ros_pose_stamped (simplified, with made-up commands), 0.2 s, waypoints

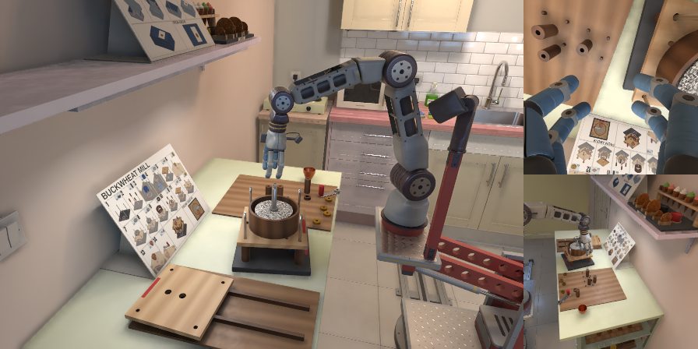R 801 184 214, 9 2 -100, -36 93 -1, 62, tips 18 -44 147, 18 34 147, -18 34 147, -18 -34 147. Base. Camera 554 1312 746, 22 -88 -43, -97 -25 1
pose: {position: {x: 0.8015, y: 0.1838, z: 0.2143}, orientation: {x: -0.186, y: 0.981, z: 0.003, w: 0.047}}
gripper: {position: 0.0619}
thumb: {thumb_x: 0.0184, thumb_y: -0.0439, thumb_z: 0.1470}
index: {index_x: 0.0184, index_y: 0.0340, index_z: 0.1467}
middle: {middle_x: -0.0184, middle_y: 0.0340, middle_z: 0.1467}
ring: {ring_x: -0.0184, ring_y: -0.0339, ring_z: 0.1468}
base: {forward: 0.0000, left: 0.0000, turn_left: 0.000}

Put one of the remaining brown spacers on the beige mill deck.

pose: {position: {x: 0.8077, y: 0.1623, z: 0.1903}, orientation: {x: -0.160, y: 0.986, z: 0.004, w: 0.053}}
gripper: {position: 0.0479}
thumb: {thumb_x: 0.0184, thumb_y: -0.0349, thumb_z: 0.1470}
index: {index_x: 0.0184, index_y: 0.0290, index_z: 0.1467}
middle: {middle_x: -0.0184, middle_y: 0.0290, middle_z: 0.1467}
ring: {ring_x: -0.0184, ring_y: -0.0289, ring_z: 0.1468}
base: {forward: 0.0000, left: 0.0001, turn_left: 0.000}
